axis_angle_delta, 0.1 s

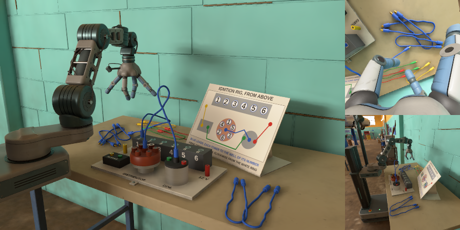R 623 121 193, -1 -1 -100, 92 38 -1, 25, tips 0 -22 157, 124 0 138, 0 22 157, -124 0 138. Base. Camera -398 -1075 529, 71 65 -27, 67 -74 -2

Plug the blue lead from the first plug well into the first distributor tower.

position: 0.4 0.3 -0.4; rotation: 0.23 -0.17 -0.96 2.1; thumb: 0.0 0.0 0.0; index: 0.0 0.0 0.0; middle: 0.0 -0.1 0.0; ring: 0.1 0.0 0.1
base: 0.0 0.0 0.0
